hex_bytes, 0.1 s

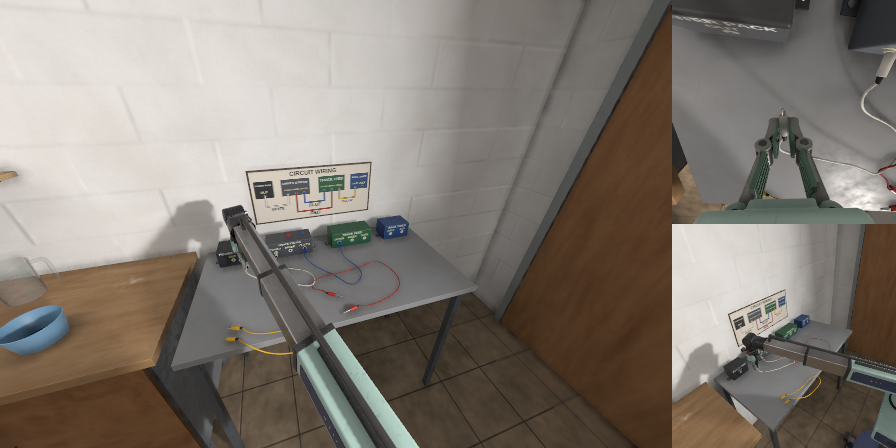R -376 605 744, 0 100 2, 91 -1 42, 10. Base. Camera 1519, 0 49 87, 100 0 0

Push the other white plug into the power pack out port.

89074C8417FF80A861FFF800800800
